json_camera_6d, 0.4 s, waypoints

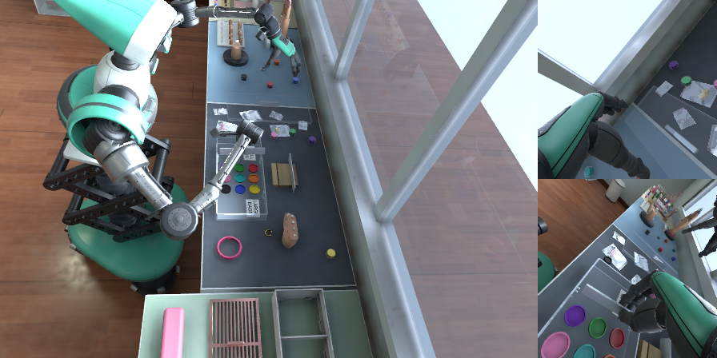R -92 -105 1331, -8 60 79, -6 -80 60, 0, tips 15 40 124, 23 54 126, 6 54 125, -11 43 56, -22 42 51. L 50 -434 1506, -14 61 78, -96 -28 4, 96, tips 15 12 123, 21 -106 124, 4 -106 125, -13 -107 122, -28 -104 102. Base. Camera 1827, 14 -61 -78
{"right": {"position": [-0.092, -0.105, 1.331], "rotation": [-0.995, -0.001, -0.096, -0.057, -0.799, 0.599], "gripper": 0.000, "thumb": [0.015, 0.040, 0.124], "index": [0.023, 0.054, 0.126], "middle": [0.006, 0.054, 0.125], "ring": [-0.011, 0.043, 0.056], "little": [-0.022, 0.042, 0.051]}, "left": {"position": [0.050, -0.434, 1.506], "rotation": [-0.249, 0.742, -0.622, -0.958, -0.284, 0.044], "gripper": 0.096, "thumb": [0.015, 0.012, 0.123], "index": [0.021, -0.106, 0.124], "middle": [0.004, -0.106, 0.125], "ring": [-0.013, -0.107, 0.122], "little": [-0.028, -0.104, 0.102]}, "base": [0.000, 0.000, 0.000]}

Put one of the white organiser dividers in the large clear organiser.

{"right": {"position": [-0.094, -0.105, 1.332], "rotation": [-0.996, -0.008, -0.091, -0.048, -0.800, 0.598], "gripper": 0.000, "thumb": [0.016, 0.052, 0.120], "index": [0.022, 0.047, 0.124], "middle": [0.006, 0.049, 0.123], "ring": [-0.011, 0.043, 0.055], "little": [-0.022, 0.041, 0.051]}, "left": {"position": [0.050, -0.434, 1.506], "rotation": [-0.249, 0.742, -0.622, -0.958, -0.284, 0.044], "gripper": 0.096, "thumb": [0.015, 0.012, 0.123], "index": [0.021, -0.106, 0.124], "middle": [0.004, -0.106, 0.125], "ring": [-0.013, -0.107, 0.122], "little": [-0.028, -0.104, 0.102]}, "base": [0.000, 0.000, 0.000]}
